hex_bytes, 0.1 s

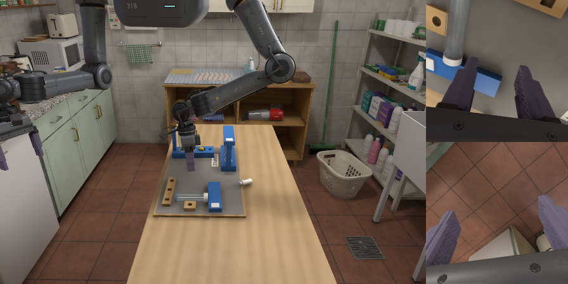R -568 443 768, 10 99 -11, -51 -4 -86, 94. L -81 583 958, 11 97 -23, -11 25 96, 46. Base. Camera 687, 0 45 89, 100 0 0

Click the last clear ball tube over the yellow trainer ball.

80080080080080080000086772B8538336FB861837800800800
